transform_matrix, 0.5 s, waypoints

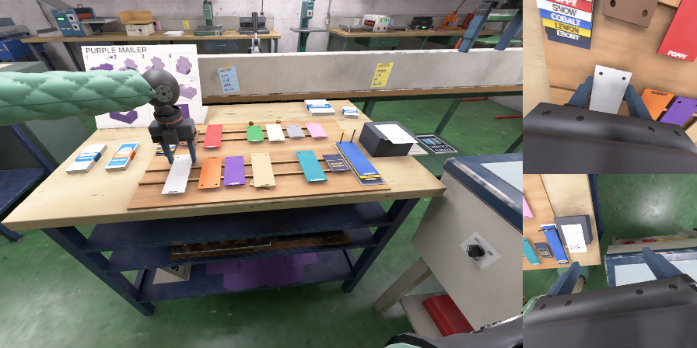R 599 -718 308, 0 0 -100, 0 -100 0, 110. L 694 91 27, 0 0 -100, -14 -99 0, 57. Camera 142 -24 400, 74 -18 -65, -24 -97 0
right matrix: 1.000 0.000 -0.001 0.599 0.000 -1.000 0.002 -0.718 -0.001 -0.002 -1.000 0.308; gripper: 0.110
left matrix: 0.990 -0.142 -0.001 0.694 -0.142 -0.990 -0.005 0.091 0.000 0.005 -1.000 0.027; gripper: 0.057

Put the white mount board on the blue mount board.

right matrix: 1.000 0.000 -0.001 0.598 0.000 -1.000 0.001 -0.719 -0.001 -0.001 -1.000 0.308
left matrix: 0.990 -0.142 0.002 0.693 -0.142 -0.990 0.002 0.088 0.002 -0.002 -1.000 0.042; gripper: 0.054
